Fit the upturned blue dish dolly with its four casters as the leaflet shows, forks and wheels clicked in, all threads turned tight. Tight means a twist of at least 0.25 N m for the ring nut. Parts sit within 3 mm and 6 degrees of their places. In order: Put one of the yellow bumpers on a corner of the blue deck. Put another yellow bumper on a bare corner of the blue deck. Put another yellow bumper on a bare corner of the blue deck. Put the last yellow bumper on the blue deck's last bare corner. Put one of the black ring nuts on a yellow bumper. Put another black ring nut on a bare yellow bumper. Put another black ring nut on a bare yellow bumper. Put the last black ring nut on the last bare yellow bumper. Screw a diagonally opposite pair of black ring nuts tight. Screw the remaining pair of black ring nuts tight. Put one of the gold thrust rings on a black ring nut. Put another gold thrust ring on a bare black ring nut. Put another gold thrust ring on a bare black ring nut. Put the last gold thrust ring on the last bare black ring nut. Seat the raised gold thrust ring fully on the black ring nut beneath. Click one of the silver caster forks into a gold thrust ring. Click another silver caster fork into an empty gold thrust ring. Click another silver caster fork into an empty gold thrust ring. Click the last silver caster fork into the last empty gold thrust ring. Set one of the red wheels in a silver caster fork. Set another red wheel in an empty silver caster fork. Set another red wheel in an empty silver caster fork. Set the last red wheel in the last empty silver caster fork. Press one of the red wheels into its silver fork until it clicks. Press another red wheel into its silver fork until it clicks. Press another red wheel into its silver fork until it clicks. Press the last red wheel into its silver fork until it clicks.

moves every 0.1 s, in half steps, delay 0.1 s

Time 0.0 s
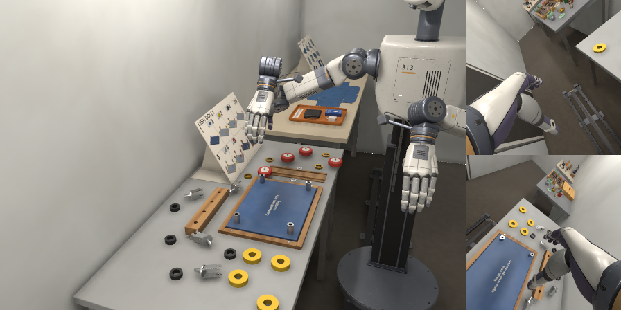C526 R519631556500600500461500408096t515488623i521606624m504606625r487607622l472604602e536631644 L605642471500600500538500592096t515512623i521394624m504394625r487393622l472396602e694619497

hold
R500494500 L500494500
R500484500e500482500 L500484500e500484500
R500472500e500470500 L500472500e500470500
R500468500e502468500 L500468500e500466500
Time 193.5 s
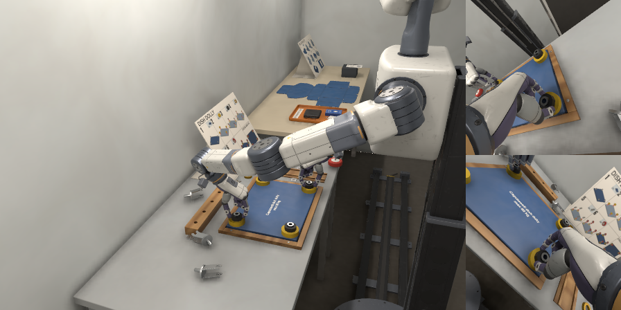C526 R564698586499600499401499513015t517527624i518569625m507545562r490543556l478541551e649647641 L493698538500600501402499521018t522476624i514430625m507455563r490457556l478458551e517621489

L502500502498518500500
L502500502498518500500
Rt492521491i504467485 L502498502500518500500t492467487i507536485
Rt490503501i503472488 L502498500500518500500
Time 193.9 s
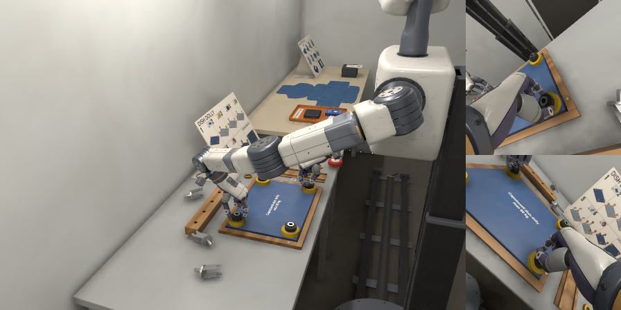C526 R562699586499600499401499513000t527557612i517561624m507545562r490543556l478541551e649648641 L493698538501600500405500533017t522474624i514429625m507455563r490457556l478458551e517621492

Rt491496505i503476491 L502498500500518500500t490468488
Rt491473512i499503502m500499508r500498507l501498506 L502498500500514502500
Rt492474510i499504501m500499509 L502498502500510502500
Rt493473509 Lt489468487
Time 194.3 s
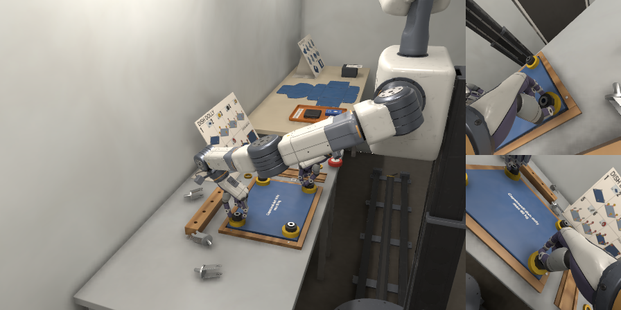C526 R563698585498600499401499513000t521553616i515564626m507544566r490541559l479540554e649648641 L493698538500600501408500540017t522475624i514429625m507455563r490457556l478458551e518621493

Rt493473508r500500502l500500502
Rt492473507i500498500m499500502r500500502l500500502
Rt491473506m499500502
Rt490472505i500498500r500500502
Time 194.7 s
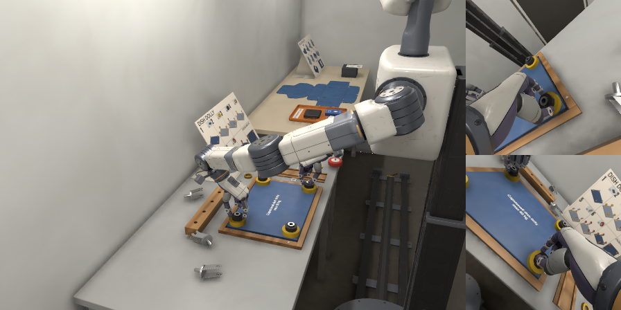C526 R563697585498600499401498514000t519540621i515566626m506543572r490541564l478539558e649648641 L493698538500600501409500541017t520475624i514429625m507455563r490457556l478458551e518621493

Rt490472504m500500502r500500502l501500501 Lt489468487i506537484
Rt490473503m500500502
Rt491476502
R500502502500500500500t493478501 L500500502500500500500
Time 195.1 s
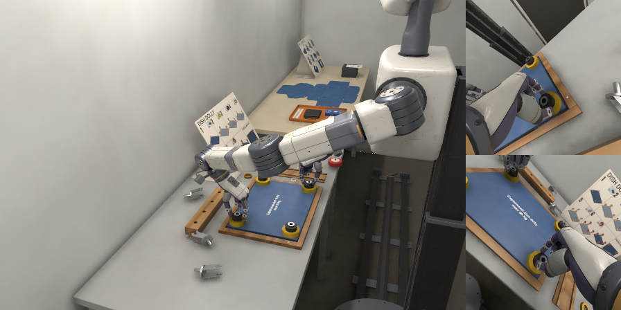C526 R563696586499600499401499514016t512524625i515565626m506543574r490541566l479539559e649648641 L493698538500600501409500541017t517475624i517429625m507455563r490457556l478458551e518621494

Rt502504500i500499500 L500500500
Rt506516499
Rt506518499 Li503536485
Rt504512499
